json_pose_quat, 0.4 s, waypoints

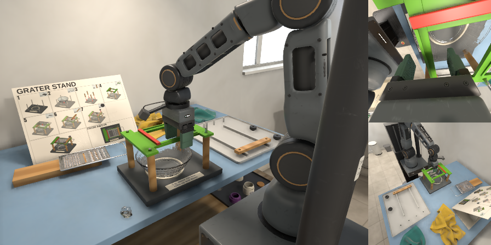R 380 108 997, 0 0 -100, 100 -2 0, 72. Base. Camera -163 477 1305, 76 -54 -36, -59 -81 -2
{"arm": {"position": [0.380, 0.108, 0.997], "rotation": [0.003, 0.715, 0.699, 0.001], "gripper": 0.072}, "base": [0.000, 0.000, 0.000]}

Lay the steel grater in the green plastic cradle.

{"arm": {"position": [0.380, 0.108, 1.017], "rotation": [-0.001, 0.714, 0.700, 0.001]}, "base": [0.000, 0.000, -0.001]}
